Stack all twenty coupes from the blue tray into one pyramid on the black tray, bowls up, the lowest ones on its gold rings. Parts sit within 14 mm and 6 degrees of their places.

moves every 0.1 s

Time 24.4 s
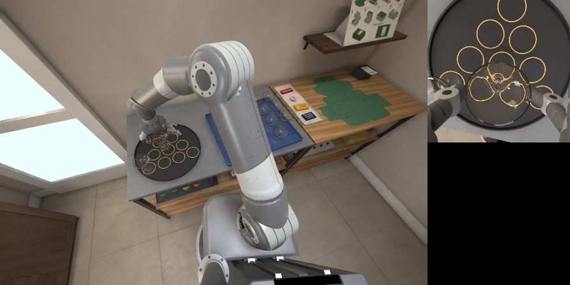C556 R425668369492599515585499552084t500444676i530605672m500551678r470602673e504543319

R455519500500496501500
R460522499500497501500
R469521497
R478518495
R488513496
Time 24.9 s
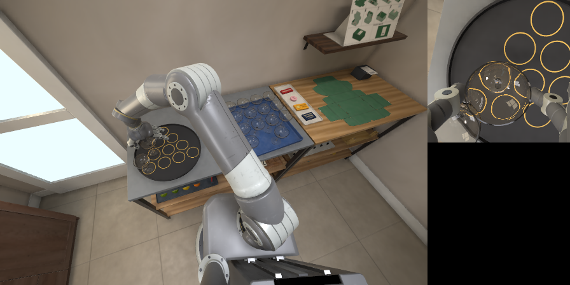C556 R408679368491599514583500555084t500444676i530605672m500551678r470602673e489556323

R495508498
R498503499
hold
hold
hold
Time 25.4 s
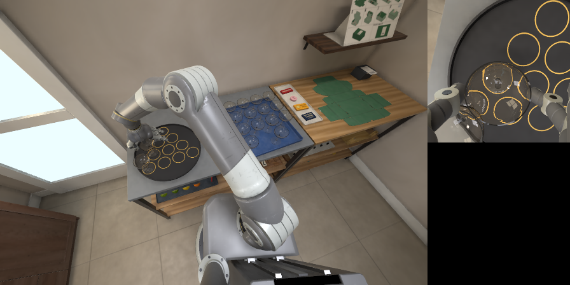C556 R406681367490599514583500555084t500444676i530605672m500551678r470602673e487558323

hold
hold
R500506497e500503503
R500512495
R500511496
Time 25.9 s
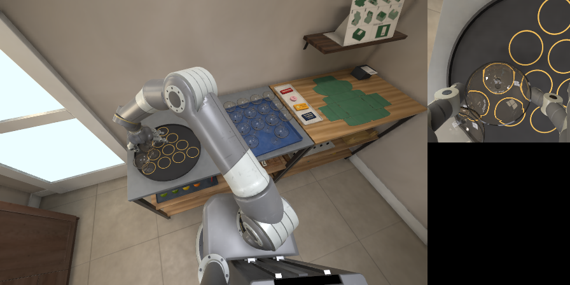C556 R406685366490599514583500555084t500444676i530605672m500551678r470602673e487559324

R500506498t500504500i500505497m500494500r500499500
Rt500501500i500502499m500498500
R501500500499500499500t500499500i500499500m500501500r500501500
Rt500498500i500498501m500502500
Rt500496500m500503500
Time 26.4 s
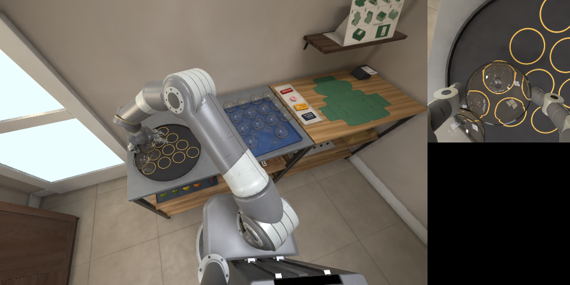C556 R406686365491599513583500555088t500442676i530605672m500553679r470603673e486560324

Rt500495500m500504500r500499500
R500499500i500509494m500506500r500510493
R499496501t500498500i500514490r500516489
R498490502r500516489
R499481502i500511491r500512491
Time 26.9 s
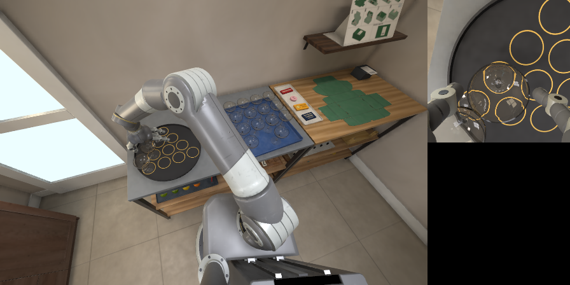C556 R406684366491599513583500555097t500439676i530616664m500559679r470616664e486559324

R502475501t500498500i500508494m500502500r500508494
R512474500r500505496
R525477499499501500500i500503498r500502498
R538481499499504500500
R546485499499508499500r500501499
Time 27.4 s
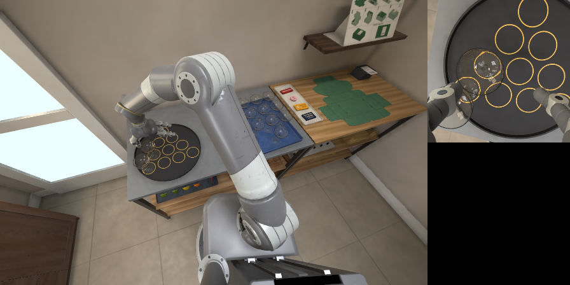C556 R415671366491599513585500553100t500437676i530624658m500561679r470622659e496549320

R550489499499511499500r500504497e529477490
R550493499499512499500e528479489
R552495499499514499500r500502498e525481487
R551496499499516499500
R551498498499516499500
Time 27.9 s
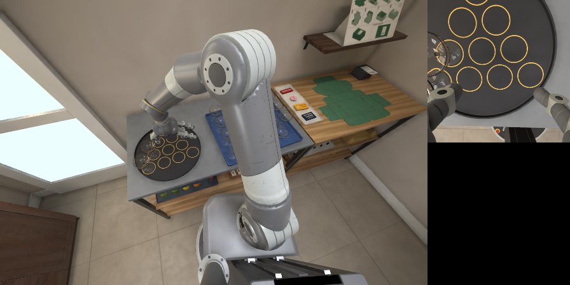C556 R446667366496599514596500527101t500437676i530624657m500561679r470625657e510537313

R551499499498516499500
R550499499498517499500
R549499499499518499500
R549500499499518499500
R550500499498517500500
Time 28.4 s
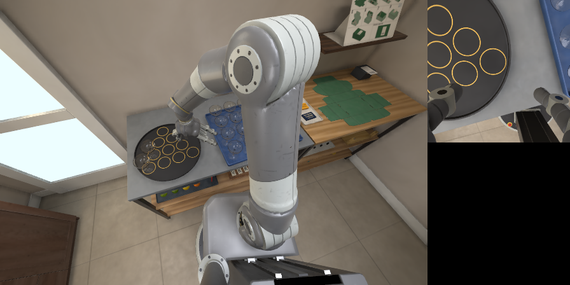C556 R474666366500599512600500494101t500437676i530624657m500561679r470625657e520530305

R550500500498517500500
R551501500499517499500
R550502499499516499500
R551502499499516500500e517495493
R552503500499515500500
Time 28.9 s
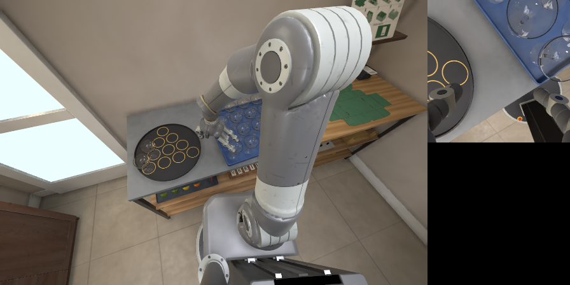C556 R502667365503599510593501463101t500437676i530624657m500561679r470625657e529526300

R551504500499513500500
R549507499499511500500
R546510499499510499500
R539512500500506499500
R531513500500503499500
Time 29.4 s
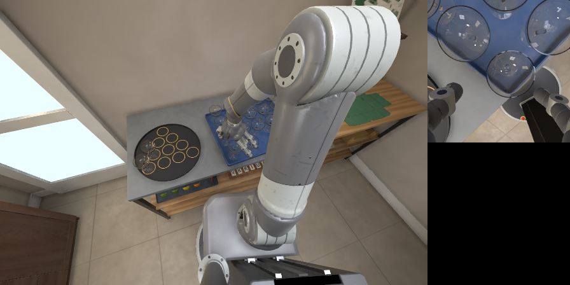C556 R526672365504600508585500448101t500437676i530624657m500561679r470625657e536526300

R521511499
R512508500500500500500
R506504500
hold
hold
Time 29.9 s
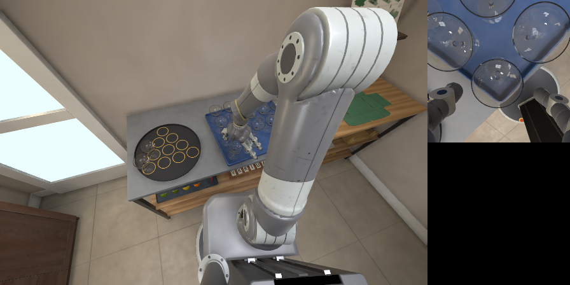C556 R531675365504600508585500448101t500437676i530624657m500561679r470625657e538527303

hold
R500514500t500502500m500498500r500499501
R500526500t500504500i500495505m500494500r500494505
R499526500t500507500i500501500r500499500
R499517500t500511500i500501499m500489500r500501499
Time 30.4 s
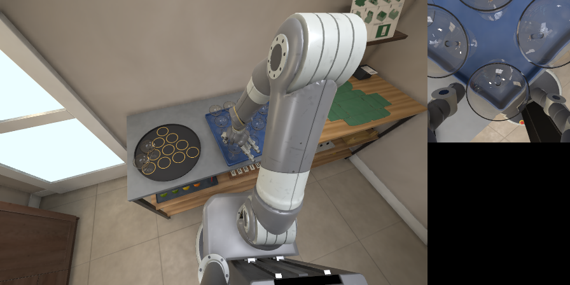C556 R531685365504600507585500448091t500442676i530624658m500555679r470622659e537530310

R500508499m500489500
Rt500496500m500500499
Rt500498500i500501499m500497499r500498502
Rt500501500i500497502m500494500r500493506
Rt500502500i500494504m500494500r500493506
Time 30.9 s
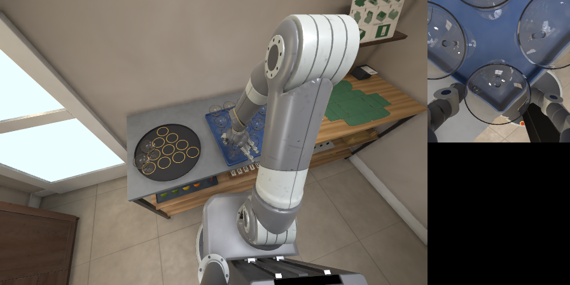C556 R531686365504600508585500448086t500442676i530617663m500551678r470620661e536531312

Rt500505500i500494504m500492500r500492506
Rt500506500i500498502r500492506
Ri500501499r500492506
Ri500502499m500492499r500492505
R500499500r500493505
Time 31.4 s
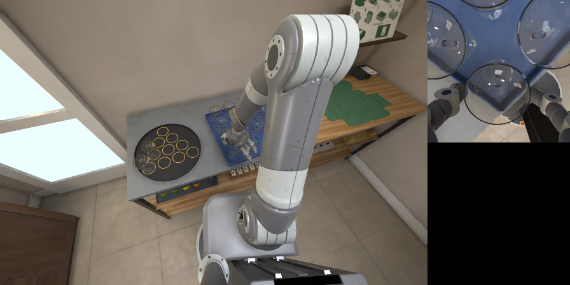C556 R531686365504600508585500448084t500443676i530612668m500550678r470608669e536531312

R499494499i500497502r500494503
R497487498i500497502r500495503
R493477496500498500500
R487469493500495500500i500498501r500497502
R477468490500489500500
